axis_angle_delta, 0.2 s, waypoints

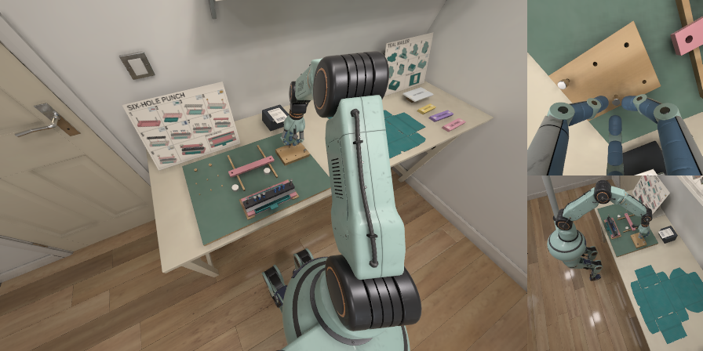R 532 -208 859, 1 1 -100, 87 49 1, 21, tips 0 -19 147, 16 9 146, -16 10 147. Base. Head -26 56. Camera 39 179 1469, 51 -25 -83, -44 -90 0

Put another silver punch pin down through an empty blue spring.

position: 0.1 0.1 -1.4; rotation: -0.09 0.03 1.00 1.0; gripper: 2.2; thumb: 0.0 0.0 0.0; index: 0.0 0.0 0.0; middle: 0.0 0.0 0.0
base: 0.0 0.0 0.0
